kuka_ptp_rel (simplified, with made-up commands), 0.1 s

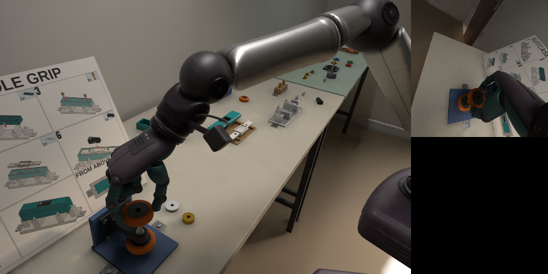R joints -35 46 49 68 -38 43 7, 346 598 905, 0 0 -100, 26 97 0, 28, tips 15 18 124, 15 76 125, 6 45 62, -10 43 56, -22 42 51. Torso joints 515. Base. Camera 20 760 1263, 63 -58 -52, -64 -76 7

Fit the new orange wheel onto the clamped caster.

PTP_REL {A1 -0.02, A2 0.01, A3 -0.14, A4 0.35, A5 -0.09, A6 -0.36, A7 0.20}
GRIP(12.4)
